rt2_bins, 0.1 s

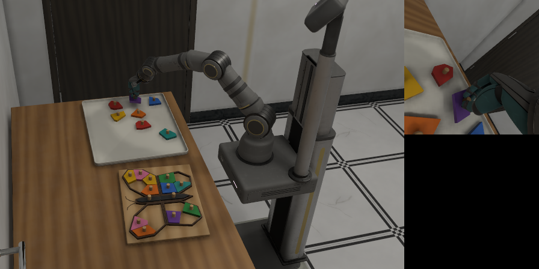R 446 -446 852, 0 0 -100, 36 -93 0, 5, tips 13 29 104, 21 45 105, 5 47 105. Base. Camera 808 1453 2053, -27 -76 -59, -95 29 6

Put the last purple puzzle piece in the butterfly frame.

0 126 139 132 128 128 128 255 128 128 128 128 128 128 128 128 128 128 128 128
